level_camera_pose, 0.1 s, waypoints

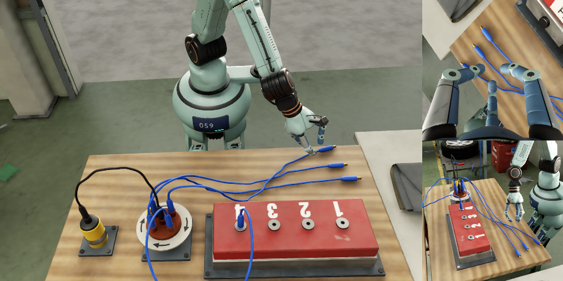R 259 823 809, 47 88 -9, -84 41 -35, 32, tips 0 -24 147, 21 12 147, -21 12 147. Base. Camera 960, -5 69 72, 100 7 0
R565706452547588491416541465032t500500500i500500500m500500500 B500500500

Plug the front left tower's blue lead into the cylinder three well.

R573713465560579507424560473032
